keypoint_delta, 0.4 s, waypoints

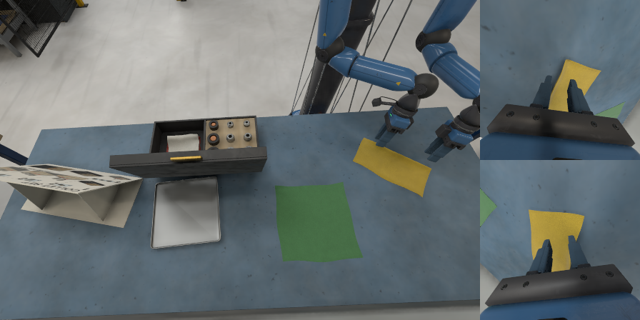R 512 727 451, -15 95 -27, 32 31 90, 33. L 678 727 384, -18 94 -28, -33 -32 -89, 32. Base. Camera 788, -3 89 46, 100 4 0

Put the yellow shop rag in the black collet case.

R482480452528513509503503535 L488481502523511507499502536 B500500500
